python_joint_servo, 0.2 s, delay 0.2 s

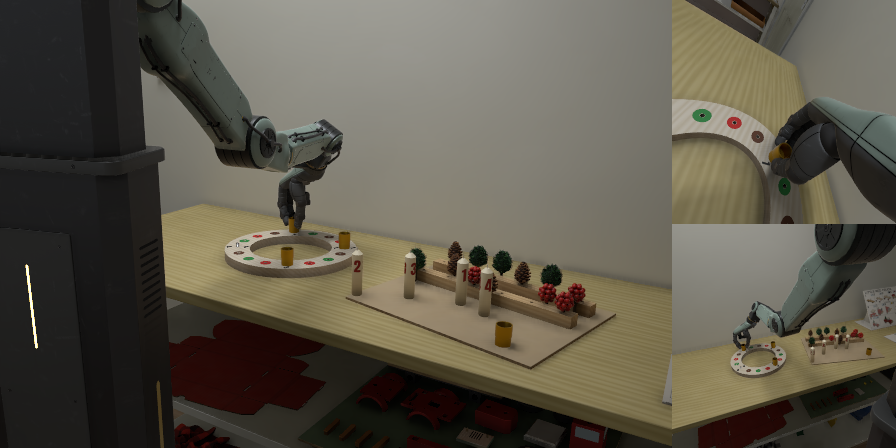R joints 10 41 50 32 -71 -62, 777 -7 56, 0 0 -100, 69 73 0, 21, tips 20 36 148, 31 75 150, 8 76 149, -13 49 76. Torso joints 647. Base. Camera -813 -559 506, 93 26 -26, 27 -96 1
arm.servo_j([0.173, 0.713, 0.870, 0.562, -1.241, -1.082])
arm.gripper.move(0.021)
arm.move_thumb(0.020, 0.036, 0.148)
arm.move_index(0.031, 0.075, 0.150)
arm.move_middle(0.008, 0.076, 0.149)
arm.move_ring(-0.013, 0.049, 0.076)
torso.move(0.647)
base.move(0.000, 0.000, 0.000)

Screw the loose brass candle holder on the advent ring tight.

arm.servo_j([0.137, 0.599, 1.076, 0.401, -1.157, -0.694])
arm.gripper.move(0.006)
arm.move_thumb(0.021, 0.048, 0.145)
arm.move_index(0.030, 0.067, 0.148)
arm.move_middle(0.008, 0.069, 0.147)
arm.move_ring(-0.013, 0.050, 0.071)
